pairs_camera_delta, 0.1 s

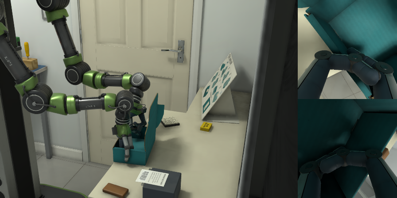R -88 242 1378, 17 97 -19, 41 -24 -88, 0, tips 0 -10 144, 12 -21 97, -12 12 146. L -41 157 1552, 24 95 18, -79 30 -54, 0, tips 0 7 143, 12 20 85, -12 -11 146. Base. Camera 1563, 1 -92 -39

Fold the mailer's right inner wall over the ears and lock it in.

R: position x=+1 y=+2 z=+5 rotation rx=-0.6 ry=-0.1 rz=+0.1 grip=+1 thumb thumb_x=+0 thumb_y=+11 thumb_z=-5 index index_x=+0 index_y=-1 index_z=+0 middle middle_x=+0 middle_y=-20 middle_z=-9 | L: position x=-2 y=+11 z=+6 rotation rx=+0.5 ry=+0.0 rz=+0.4 thumb thumb_x=+0 thumb_y=-25 thumb_z=-16 index index_x=+0 index_y=-1 index_z=+10 middle middle_x=+0 middle_y=+16 middle_z=-7 | base forward=+0 left=+0 turn_left=+0.0
